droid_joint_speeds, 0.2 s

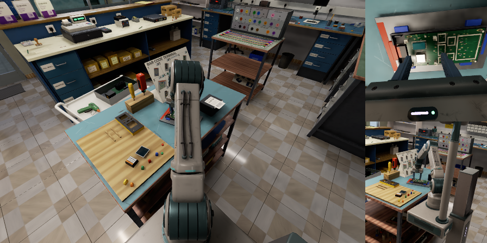R joints 44 48 8 80 -7 52 33, 530 -385 59, 1 0 -100, -92 -38 -1, 60. Torso joints 551. Base. Camera -18 93 705, 51 -49 -70, -69 -72 0

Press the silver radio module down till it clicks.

[0.21, -0.10, 0.06, 0.23, 0.09, -0.18, -0.18, 0.46, 0.000, 0.000, 0.000, 0.00]
